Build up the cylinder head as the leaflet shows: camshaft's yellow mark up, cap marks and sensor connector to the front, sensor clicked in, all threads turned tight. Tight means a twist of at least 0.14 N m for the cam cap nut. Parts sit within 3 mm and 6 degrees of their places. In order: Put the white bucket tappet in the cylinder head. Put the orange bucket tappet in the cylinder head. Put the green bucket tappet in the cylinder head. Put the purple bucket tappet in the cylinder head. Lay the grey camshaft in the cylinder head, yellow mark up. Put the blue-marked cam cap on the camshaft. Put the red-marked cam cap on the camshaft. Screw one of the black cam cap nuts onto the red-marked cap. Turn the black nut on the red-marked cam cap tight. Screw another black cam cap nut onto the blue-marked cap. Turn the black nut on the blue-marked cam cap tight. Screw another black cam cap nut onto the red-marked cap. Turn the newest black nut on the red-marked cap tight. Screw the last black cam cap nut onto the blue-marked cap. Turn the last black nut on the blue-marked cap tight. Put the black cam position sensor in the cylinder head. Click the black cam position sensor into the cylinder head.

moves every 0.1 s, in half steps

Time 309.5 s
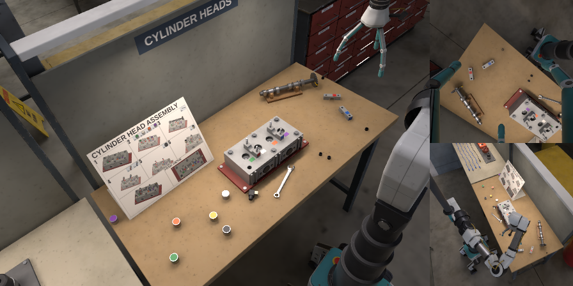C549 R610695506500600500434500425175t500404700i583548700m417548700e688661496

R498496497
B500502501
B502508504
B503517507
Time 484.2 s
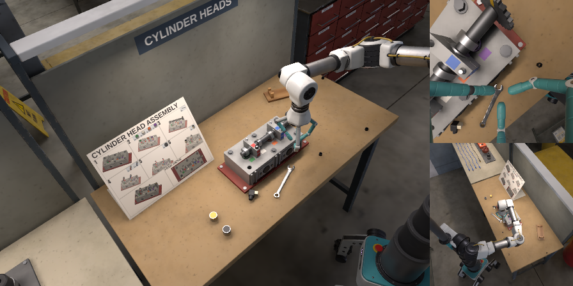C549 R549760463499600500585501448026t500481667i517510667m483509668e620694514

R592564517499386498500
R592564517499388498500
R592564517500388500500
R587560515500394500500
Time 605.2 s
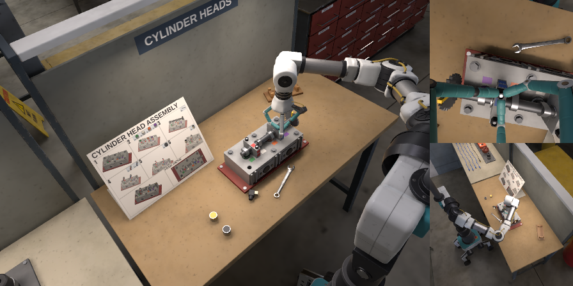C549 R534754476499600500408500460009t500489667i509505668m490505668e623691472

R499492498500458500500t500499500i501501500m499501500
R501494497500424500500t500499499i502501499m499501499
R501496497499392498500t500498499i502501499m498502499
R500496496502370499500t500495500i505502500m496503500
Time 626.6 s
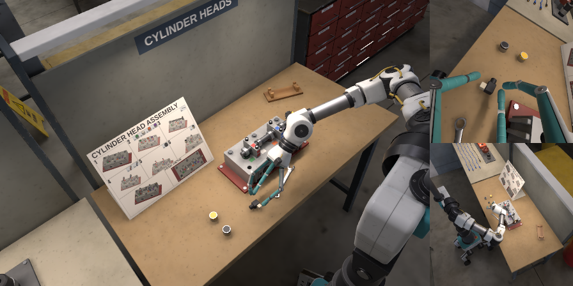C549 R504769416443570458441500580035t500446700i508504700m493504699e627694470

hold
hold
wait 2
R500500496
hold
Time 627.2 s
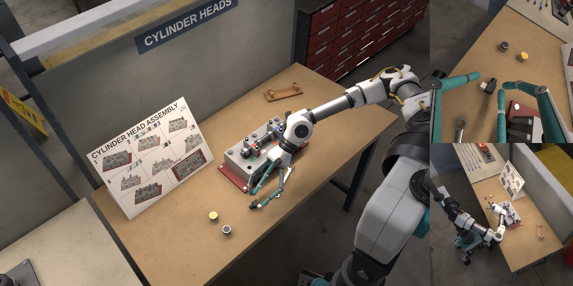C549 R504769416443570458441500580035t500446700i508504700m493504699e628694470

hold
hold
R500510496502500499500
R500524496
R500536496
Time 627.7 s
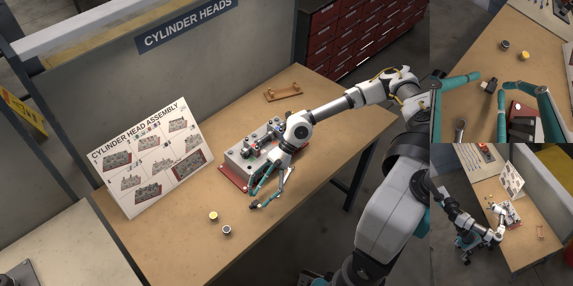C549 R504771416443571458440500580035t500446700i508504700m493504699e627695470

R501538497
R501534497
R501530497
R501520497
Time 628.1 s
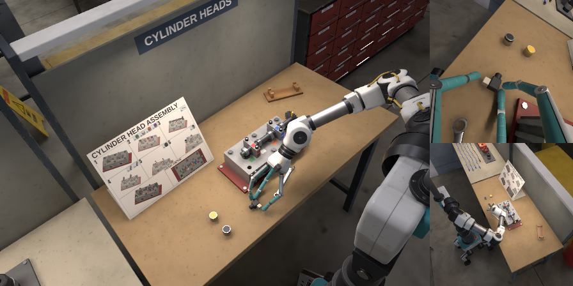C549 R504778416443571458440500580035t500446700i508504700m493504699e626698469

hold
hold
Rm499501501
Rm498501502
Rt500509500m498501501
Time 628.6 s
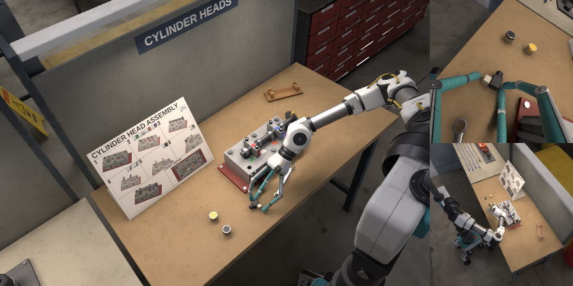C549 R504779416443571458441500580034t500446700i508504700m494504699e626699469

hold
Rt500509500m497500500
Rt500508500m497500500
Rt500507500m497500499
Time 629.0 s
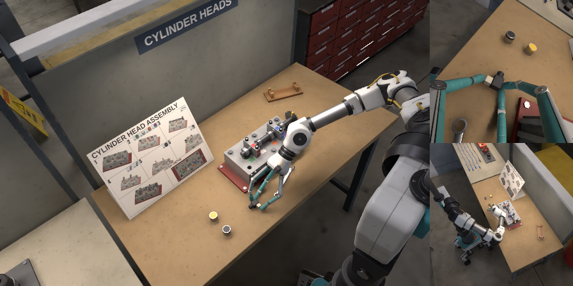C549 R504779416443571458440500580026t500458700i508504700m494504699e626699469

Rt500507500
Rt500508499
Ri500498500m498498501
Ri500497500m501496501
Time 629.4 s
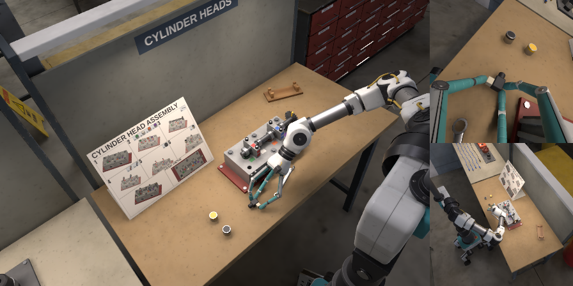C549 R504779416443571458440500580025t500461700i507506700m493506698e626699468

Ri501495500m501494501
Ri500493499
Rm500493500
hold
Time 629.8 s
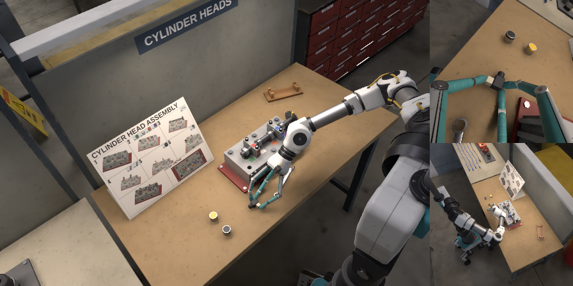C549 R504779416443571458441500580025t500460700i509504700m494504700e626699469

hold
R500484496
R498470497501500497500
R495446498508498486500
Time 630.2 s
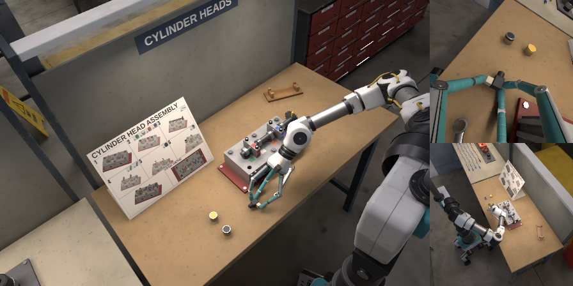C549 R504777416443571458441500580025t500460700i508504700m494504700e626698469

R491430500519498473500
R487420505531496457500e402428535
R484422512540498445500
R481424515546498439500
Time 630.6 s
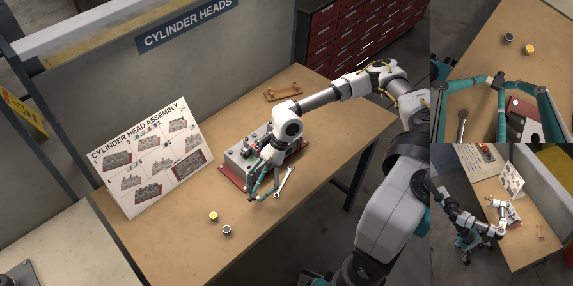C549 R503766418461586469439501579025t500460700i508504700m494504700e612688474

R482426517550498437500
R481432520551498436500
R480440521551496436500
R478450526550496435500
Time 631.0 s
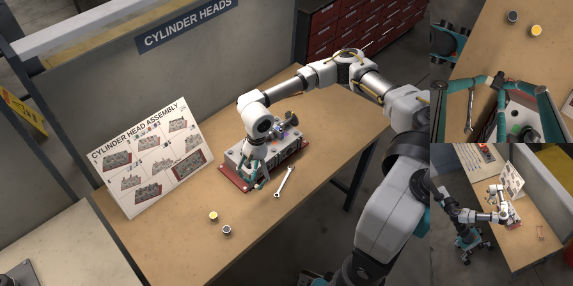C549 R502756424496600496438500579025t500460700i508504700m494504700e580676472

R478458533551496436500
R475468542551498436500e340436416
R475480549551496439500e348428402
R475490553551496439500e353428383
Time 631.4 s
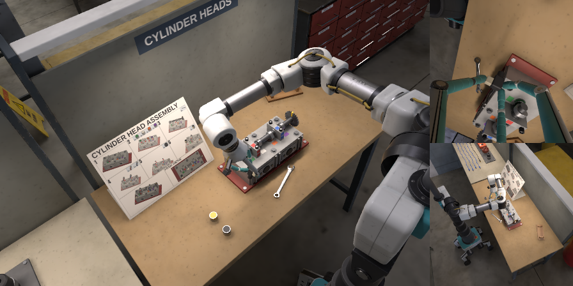C549 R501750433532591525437501577025t500460700i508504700m494504700e551664459

R477496552547496446500e371448378
R482502538536498461500e406472399
R490510522522498478500e448496437
R499510510e477504472
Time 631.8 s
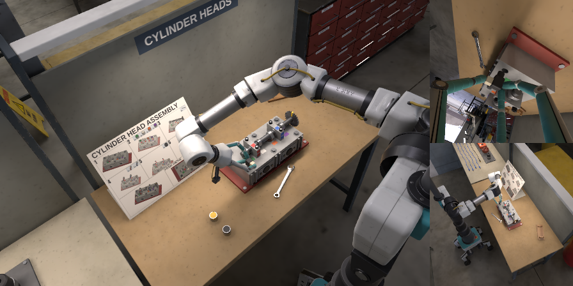C549 R498749442554572544436501577025t500460700i508504700m494504700e533658441

R502506503
hold
hold
hold
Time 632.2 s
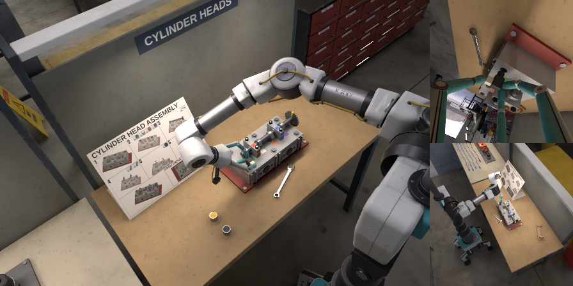C549 R499750443554570546435500576025t500460700i508504700m494504700e533658440

R500502496502502503500
R500506496
R501512497502502503500
R501514497
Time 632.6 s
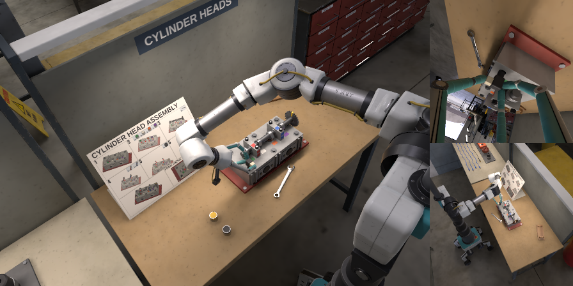C549 R499752442554571546436498577025t500460700i508504700m494504700e533659440

R501516497501502502500
R500516496
R500514496
R500510496
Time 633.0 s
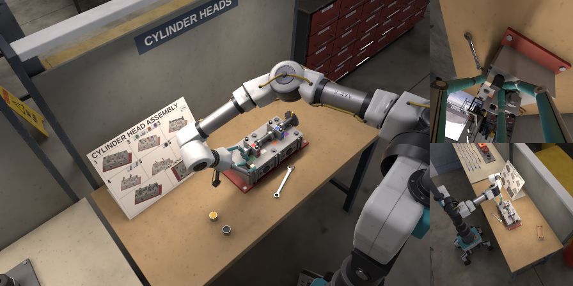C549 R499755442554571546437498578025t500460700i508504700m493504700e532661440

hold
R500502496
hold
hold
hold
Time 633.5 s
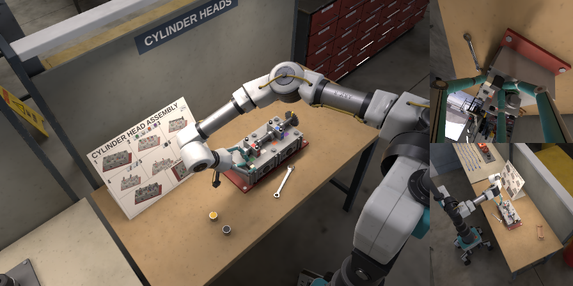C549 R498756442554571546437498577025t500460700i508504700m493504700e532661439

Rt500490501i499501499m498501499
Rm497502499
Rt500490500i500502499
Rt500493499i501500500
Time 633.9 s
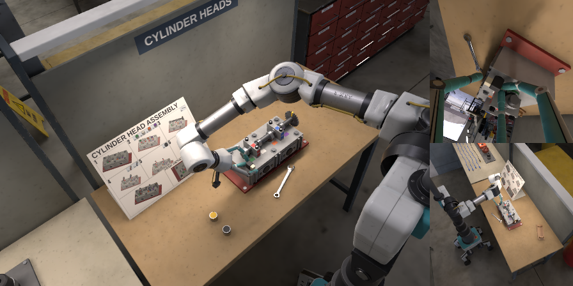C549 R498756442554571545437498577033t500450700i507505699m491505699e532661439

Rm501500500
Rt500498500m502499501
Rt500501500m502499500
Rt500501500m501499500
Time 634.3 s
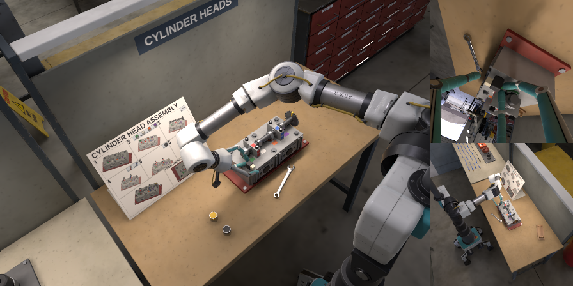C549 R498756442554571545437498578036t500446700i508505699m492505700e532661439

hold
hold
R498494501
R496488505
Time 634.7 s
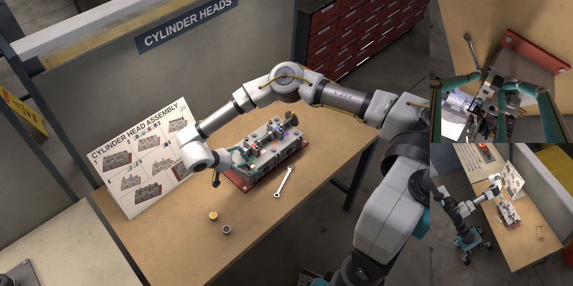C549 R498755443554571545437498577035t500446700i508505699m492505700e532661439

R498474504496500505500
R503464501491500512500
R512466500476500527500
R521474500465498540500
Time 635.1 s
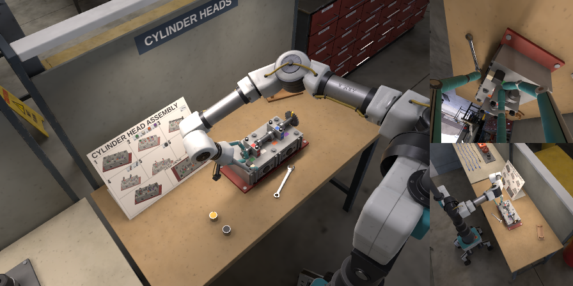C549 R498751443546580539437498577035t500446700i508505699m492505700e537656445

R525482500457498550500
R527486499454500553500
R526486497453500554500
R523488496455500551500
